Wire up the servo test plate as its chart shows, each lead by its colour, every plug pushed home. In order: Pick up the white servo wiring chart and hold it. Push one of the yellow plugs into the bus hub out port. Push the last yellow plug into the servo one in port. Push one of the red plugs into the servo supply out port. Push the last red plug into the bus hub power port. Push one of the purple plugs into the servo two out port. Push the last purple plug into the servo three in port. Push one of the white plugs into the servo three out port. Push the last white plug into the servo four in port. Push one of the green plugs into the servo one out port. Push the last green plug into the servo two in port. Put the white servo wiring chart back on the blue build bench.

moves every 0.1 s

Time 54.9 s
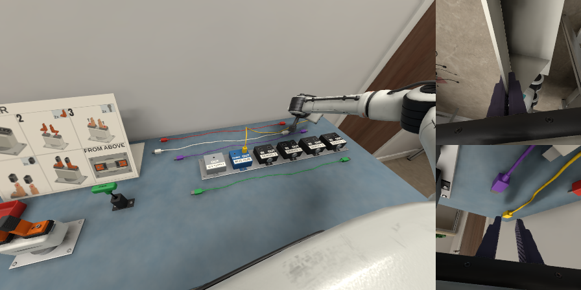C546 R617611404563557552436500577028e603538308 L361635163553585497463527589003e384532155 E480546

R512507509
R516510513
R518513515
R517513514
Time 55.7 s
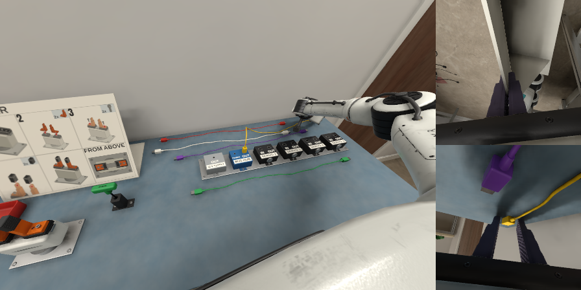C546 R628619413563558552436500577033e596546312 L361635163553585497463527589003e384532155 E480546

hold
hold
R501501500500500500467
hold
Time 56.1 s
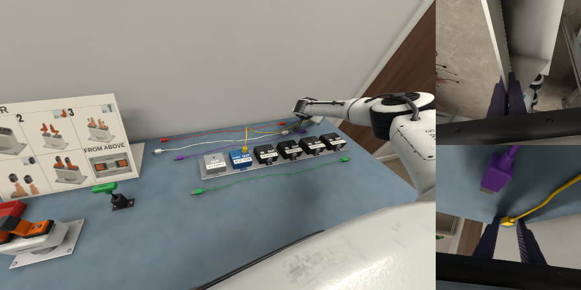C546 R629619413563558552436500577033e596546312 L361635163553585497463527589003e384532155 E480546

hold
hold
hold
hold
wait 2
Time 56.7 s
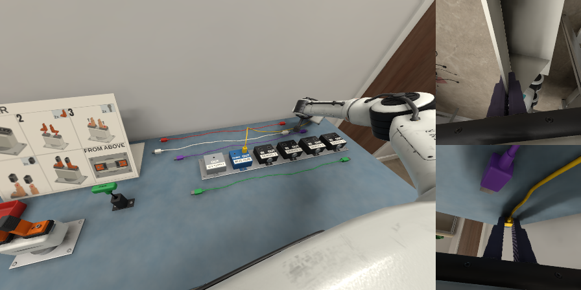C546 R629619413563557552436500577015e596546312 L361635163553585497463527589003e384532155 E480546

R498498498
R495494495
R491486492500501501500
R489480488500502502500
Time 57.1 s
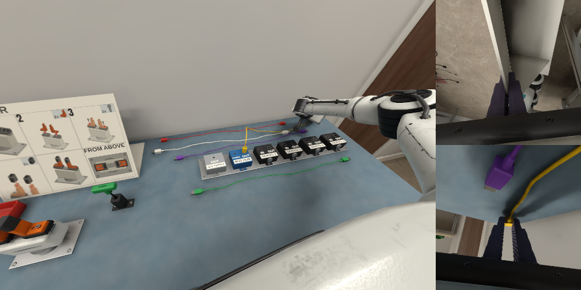C546 R627618411563558552436500577015e598543311 L361635163553585497463527589003e384532155 E480546

R487472484501504504500
R487466480502506506500
R489463477503508509500e521480483
R491463475504511511500e519482483
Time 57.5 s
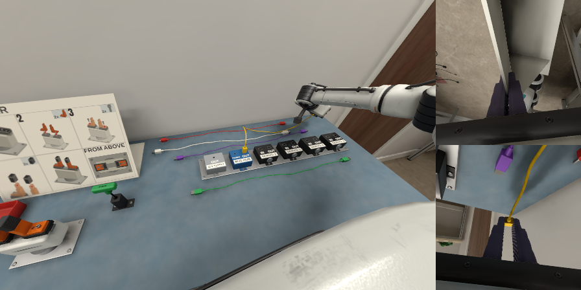C546 R621602402561562549443491582015e607535304 L361635163553585497463527589003e384532155 E480546

R492467475504512513500
R491472476504513514500
R491478476503513514500
R490483477504513513500
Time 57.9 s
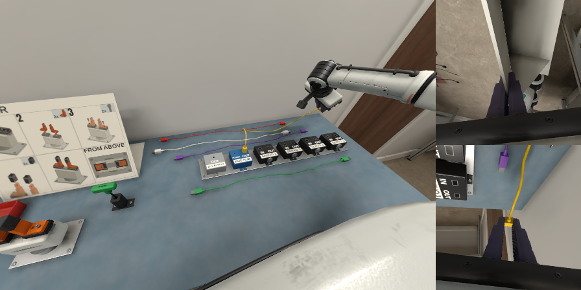C546 R617589391556571543462476589015e615531297 L361634163553585497463527589003e384531155 E480546

R489487477504513513500
R488489478504513514500
R487492479504513514500
R486494480504513514500
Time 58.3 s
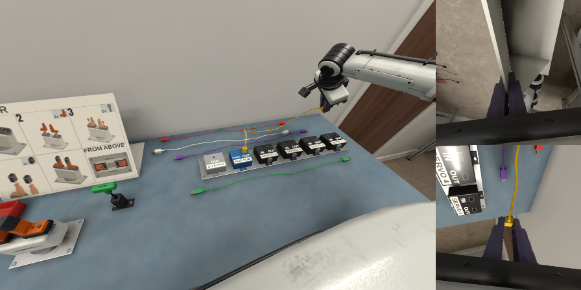C546 R612584383549578538483465592015e619530292 L361634163553585497463527589003e384531155 E480546

R485496481504513514500
R484498482504512514500
R483500483504512514500
R483500484504512514500
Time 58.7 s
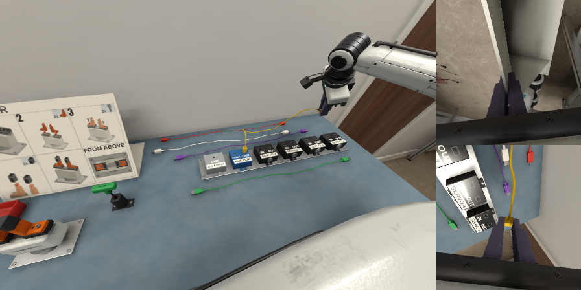C546 R604583373538586535512458590015e622532288 L361634163553585497463527589003e384532155 E480546

R483500485504512514500
R483501485504512514500
R482501486504513514500
R482500488504513514500
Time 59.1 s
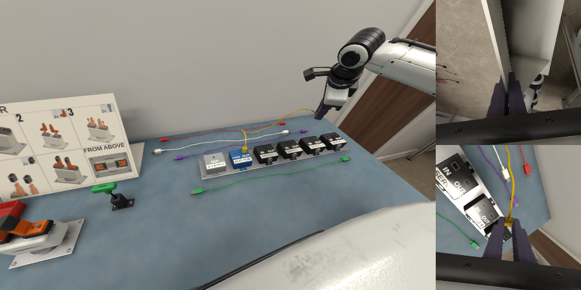C546 R596583367526590535538457582015e625533284 L361634163553585497463527589003e384532155 E480546

R482500489504512514500
R482501489504512514500
R482504490504512514500
R482505491505512514500
